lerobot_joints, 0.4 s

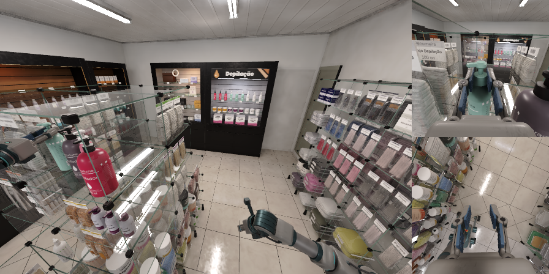R joints 68 50 -59 123 -118 91 51, 494 -186 1216, 46 11 -88, 23 -97 1, 40. L joints 98 74 -46 77 -95 42 -5, 555 586 1693, 99 -5 16, -5 -100 0, 25. Torso joints 555. Base. Head 0 25. Camera 79 4 1892, 90 0 -43, 0 -100 0
{"right_j1.pos": 68.4, "right_j2.pos": 50.4, "right_j3.pos": -59.3, "right_j4.pos": 123.0, "right_j5.pos": -117.5, "right_j6.pos": 91.4, "right_j7.pos": 50.7, "right_grip.pos": 41, "left_j1.pos": 98.0, "left_j2.pos": 74.2, "left_j3.pos": -45.7, "left_j4.pos": 77.3, "left_j5.pos": -95.4, "left_j6.pos": 41.9, "left_j7.pos": -4.5, "left_grip.pos": 26, "t1.pos": 555.4, "forward.pos": 0.0, "left.pos": 0.0, "turn_left.pos": 0.0, "pan.pos": 0.0, "tilt.pos": 25.0}

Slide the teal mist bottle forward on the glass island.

{"right_j1.pos": 68.3, "right_j2.pos": 50.4, "right_j3.pos": -59.3, "right_j4.pos": 123.0, "right_j5.pos": -117.6, "right_j6.pos": 91.3, "right_j7.pos": 50.6, "right_grip.pos": 41, "left_j1.pos": 96.0, "left_j2.pos": 85.6, "left_j3.pos": -42.9, "left_j4.pos": 88.8, "left_j5.pos": -90.5, "left_j6.pos": 43.6, "left_j7.pos": -0.5, "left_grip.pos": 1, "t1.pos": 555.5, "forward.pos": 0.1, "left.pos": 0.0, "turn_left.pos": 0.0, "pan.pos": 0.0, "tilt.pos": 25.1}
